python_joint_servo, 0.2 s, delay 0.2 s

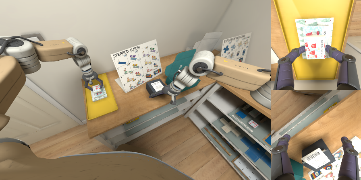R joints 86 15 -90 82 -72 -4 66, 445 -80 91, 10 24 -97, -2 97 24, 126, tips 0 -75 146, 0 74 147. L joints 94 37 -113 64 -72 11 65, 469 395 65, 0 0 -100, -60 80 0, 46, tips 0 30 146, 0 -32 146. Torso joints 508. Base. Head 12 50. Camera 97 17 573, 62 13 -77, 21 -98 0
right.servo_j([1.509, 0.263, -1.579, 1.439, -1.264, -0.074, 1.145])
right.gripper.move(0.126)
right.move_thumb(0.000, -0.075, 0.146)
right.move_index(0.000, 0.074, 0.147)
left.servo_j([1.646, 0.646, -1.964, 1.112, -1.264, 0.192, 1.131])
left.gripper.move(0.046)
left.move_thumb(0.000, 0.030, 0.146)
left.move_index(0.000, -0.032, 0.146)
torso.move(0.508)
base.move(0.000, 0.000, 0.000)
head.move(0.208, 0.874)

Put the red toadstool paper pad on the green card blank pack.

right.servo_j([1.506, 0.262, -1.582, 1.436, -1.260, -0.076, 1.142])
left.servo_j([1.609, 0.627, -2.009, 1.088, -1.193, 0.204, 1.149])
left.gripper.move(0.031)
left.move_thumb(0.000, 0.021, 0.144)
left.move_index(0.000, -0.019, 0.143)
torso.move(0.510)
